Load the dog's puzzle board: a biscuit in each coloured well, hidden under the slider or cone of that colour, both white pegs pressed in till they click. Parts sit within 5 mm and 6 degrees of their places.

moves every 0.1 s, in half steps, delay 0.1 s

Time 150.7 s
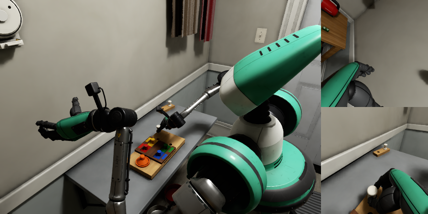C530 R499675482446583515525499597004t515534624i516562625m507545562r490542556l478542551e586605489 L428578374433503575569465563096t515512623i521394624m504394625r487393622l472396602e481639309

R498510477
hold
hold
hold
R501502499
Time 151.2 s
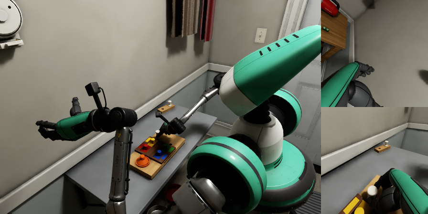C530 R498677476445582514524499597004t515534624i516562625m507545562r490542556l478542551e583607487 L428578374433503575569465563096t515512623i521394624m504394625r487393622l472396602e481639309

R501506499
R500510500
R500510500
R500512500
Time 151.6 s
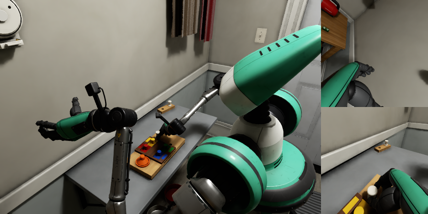C530 R498678476445582514524499597004t515534624i516562625m507545562r490542556l478542551e582607487 L428578374433503575569465563096t515512623i521394624m504394625r487393622l472396602e481639309

R501514499
R503514500
R501516501
R501518501
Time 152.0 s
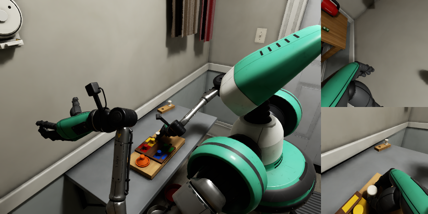C530 R498680475445582514524499597004t516534624i516562625m507545562r490542556l478542551e582608487 L429578374433503575569465563096t515512623i521394624m504394625r487393622l472396602e481639309

R503520500
R503522500
R503526500
R501522501
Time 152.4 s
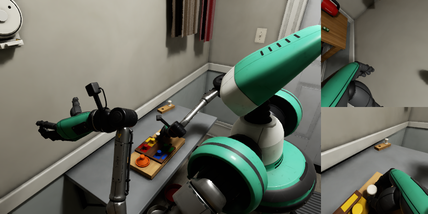C530 R498682475444582515524499597004t518534624i516562625m507545562r490542556l478542551e582609487 L429578374433503575569465563096t515512623i521394624m504394625r487393622l472396602e481639309

hold
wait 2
R500508500
R500500500t498508497i500492498r500501500
R500498500t499503499i500497499r500501500
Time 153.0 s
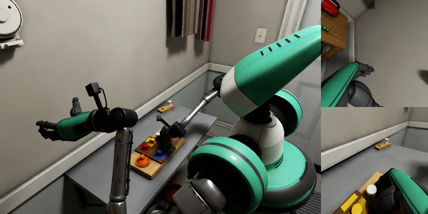C530 R498682475444582515524499597004t518534624i516562625m507545562r490542556l478542551e582609487 L429578374433503575569465563096t515512623i521394624m504394625r487393622l472396602e481639309

Rt501500500i501500500r500499500
Rt501499500i501501500r500499500
Rt501498500i500502500
Rt500497500i500502500
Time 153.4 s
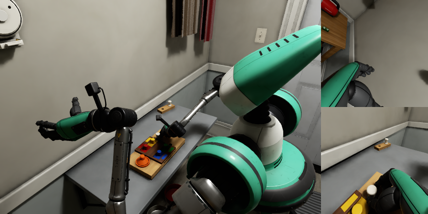C530 R498681475445582514524499597006t518534624i516563625m507545562r490542556l478542551e582609487 L428578374433503575569465563096t515512623i521394624m504394625r487393622l472396602e481639309

Rt500495500i500504500
Rt500495500i500503500
Rt500494501i500501500
Rt500494501i500498500
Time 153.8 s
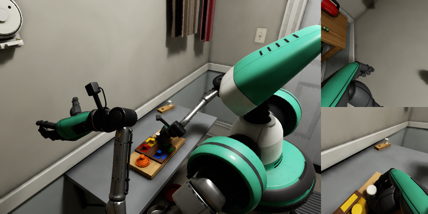C530 R498682475445583514524499597009t519532623i516567625m507545562r490542556l478542551e582609487 L428578374433503575569465563096t515512623i521394624m504394625r487393622l472396602e481639309

R499496499t499489501i500501500m500499502r500500502l500499501
R499478499t497486501i499504500m500499506r500500504l500498504e501482501
R500458503t496484501r500499503l501497504
R506448527t497493500i499503500m499500506r500499506l501499505
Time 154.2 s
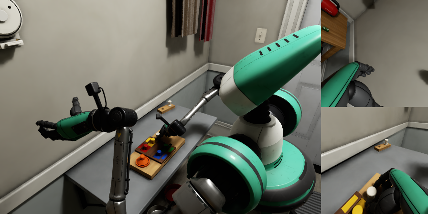C530 R498678475445582514524499597020t517522624i516569625m507544566r490542559l478540553e582608487 L428578374433503575569465563096t515512623i521394624m504394625r487393622l472396602e481639309

R514452554500502500500t499501500m499500506
R520466582500504500500t500505500i500501500m500500505r500499504l500500503
R524480595500504500500m500500502r500500502l500499502
R525488602500506500500m500500502r500500502l500500502
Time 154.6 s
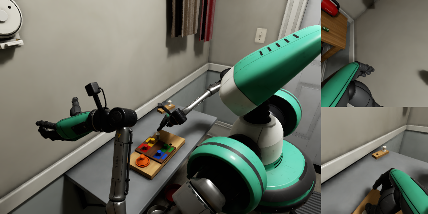C530 R501671486446583515525499597023t515520624i515571625m506543572r490540564l479540557e590602490 L428578374434503575569465563096t515512623i521394624m504394625r487393622l472396602e481639309

R526492603500506500500
R526494603500504500500
R526496603500504500500
R526498603500506500500e535496503
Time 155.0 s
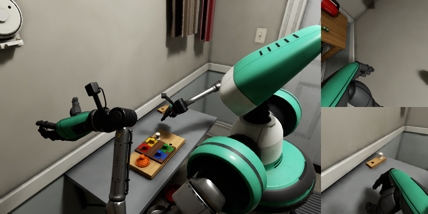C530 R507669510446583517529499596021t515522624i515572625m506543574r490540566l478539559e603601493 L428578374434503575569465563096t515512623i521394624m504394625r487393622l472396602e481639309

R525500602500506500500e525494501
R525500602500506500500
R525502602
R525502602500504500500
